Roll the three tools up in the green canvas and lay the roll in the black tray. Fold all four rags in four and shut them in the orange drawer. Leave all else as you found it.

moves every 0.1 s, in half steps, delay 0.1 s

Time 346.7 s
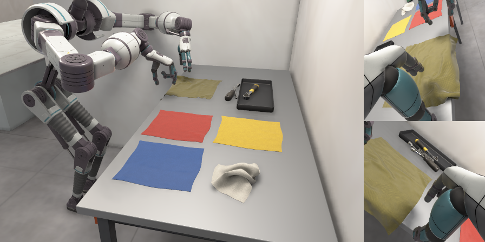C526 R481623616507600500599493490046t521513654i522605656m508554602e408580511 L505624689500600500479500598119t521514652i530372654m506370655e440577808

Rt501479498i507520498m498565545
Rt500486498i504512498m499552519
Rm500527501
Rm500515499
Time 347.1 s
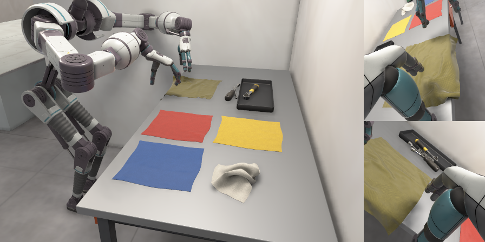C526 R481623616507600500599493490115t521488652i530629654m506619655e408580511 L505624689500600500479500598119t521514652i530372654m506370655e440577808

Rm500509500
Rt500503501i500498500m500500501 L502502502t500498501i500501500m500502500
R508498497t500501501i500501500m500499500 L523494490500494500500
R512496490t500502501i500501500m500498500 L547484477500486500500t500496501m500501500
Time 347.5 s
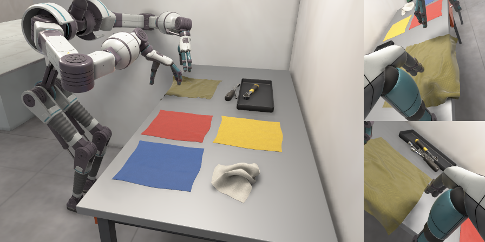C526 R481623616507600500599493490118t521488652i529624655m506628655e408580511 L505624689500600500478500598119t521513652i530375655m506371655e440577808

R516496485 L561480468500482500500i500498499m500503500
R513498481500502502500t501500500m500499500 L563480464500482500500t500495502i500498500m500501500
R511496482t500502501i500498500m500498500 L561478464500482500500t500499501i500494499
R511494484t500506502i500498501 L559480467500482500500t500497500i500498499m500502500e541502460
